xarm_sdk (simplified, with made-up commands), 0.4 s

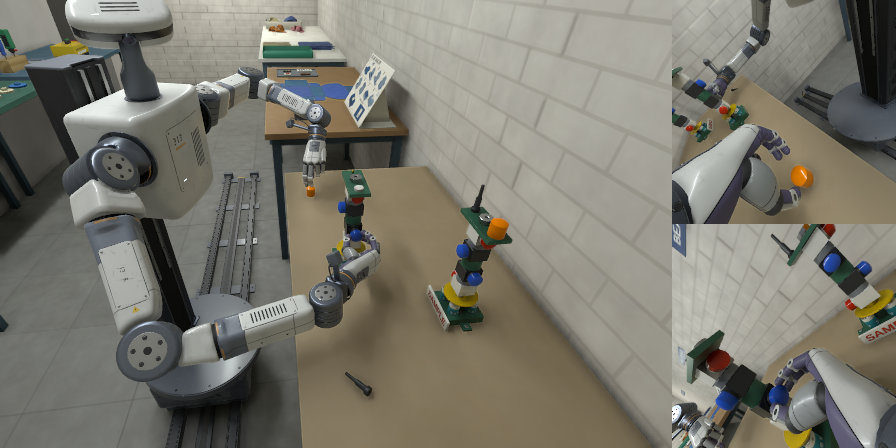R 567 -78 134, -26 96 -1, 96 26 0, 22, tips 15 26 124, 24 63 125, 6 64 125, -10 43 56, -22 42 51. L 377 325 67, 0 0 -100, 1 100 0, 47, tips 15 -15 124, 24 -78 125, 6 -78 125, -10 -40 66, -22 -39 59. Base. Camera 576 -763 669, -8 81 -59, 99 11 3
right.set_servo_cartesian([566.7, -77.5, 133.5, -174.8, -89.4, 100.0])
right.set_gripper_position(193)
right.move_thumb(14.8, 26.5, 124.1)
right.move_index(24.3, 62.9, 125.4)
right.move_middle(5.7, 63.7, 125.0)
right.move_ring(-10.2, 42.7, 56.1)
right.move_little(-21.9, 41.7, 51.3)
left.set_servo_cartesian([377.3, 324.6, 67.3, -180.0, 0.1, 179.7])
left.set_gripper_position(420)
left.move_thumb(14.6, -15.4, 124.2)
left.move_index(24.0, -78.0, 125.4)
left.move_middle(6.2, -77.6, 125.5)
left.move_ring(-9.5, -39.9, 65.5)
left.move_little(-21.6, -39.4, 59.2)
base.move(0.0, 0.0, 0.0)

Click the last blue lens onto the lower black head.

right.set_servo_cartesian([565.5, -71.8, 132.7, -175.1, -89.3, 100.3])
right.set_gripper_position(61)
right.move_thumb(17.0, 47.3, 117.4)
right.move_index(21.6, 52.3, 122.2)
right.move_middle(6.0, 54.4, 121.4)
right.move_ring(-10.6, 42.3, 55.6)
right.move_little(-21.2, 40.9, 52.1)
left.move_thumb(14.7, -15.5, 124.2)
left.move_index(24.0, -78.1, 125.4)
left.move_middle(6.1, -78.5, 125.4)
left.move_ring(-9.5, -39.9, 65.6)
left.move_little(-21.4, -39.4, 58.6)
base.move(0.1, 0.0, 0.0)
